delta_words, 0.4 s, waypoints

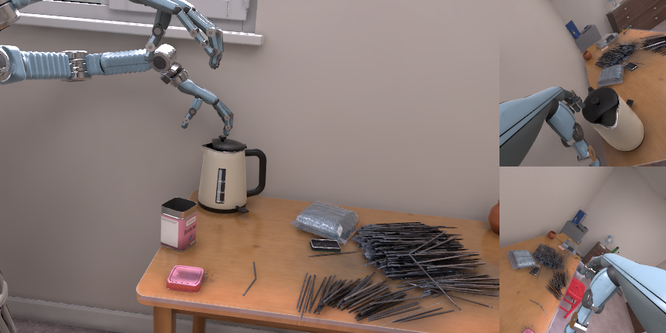R -128 90 895, 0 100 0, 100 0 -10, 108, tips 16 23 126, 25 155 127, 7 155 127, -11 156 122, -28 156 103. L -111 346 1346, -13 99 -2, -98 -13 -16, 108, tips 16 -23 126, 25 -155 127, 6 -155 127, -11 -156 122, -28 -156 103. Camera 1287, 3 33 95, 100 -8 0

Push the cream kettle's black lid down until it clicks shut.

R right 0 tipaway 0 L left 8 down 26 tipnear 1 cw 1i500500500
